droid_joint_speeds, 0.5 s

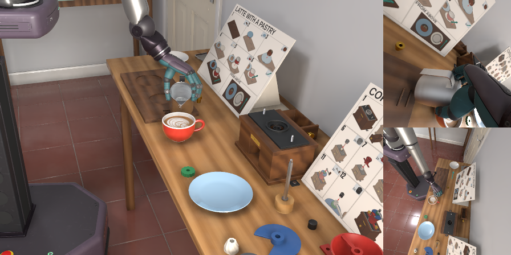R joints 19 56 1 108 5 -24 -26, 545 -161 877, 0 -24 -97, 100 -5 1, 64, tips 15 8 125, 21 88 125, 4 86 125, -13 82 121, -28 82 109. Torso joints 807. Base. Camera 463 -1392 1488, 8 86 -50, 100 -8 3

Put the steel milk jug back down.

[-0.59, 0.18, -0.52, -0.37, 0.39, 0.07, -0.32, 0.49, 0.000, 0.000, 0.000, 0.000, 0.000, 0.000, 0.000, 0.000, 0.000, 0.000, 0.000, 0.000, 0.000, 0.000, 0.000, 0.000, 0.000, 0.000, 0.000]
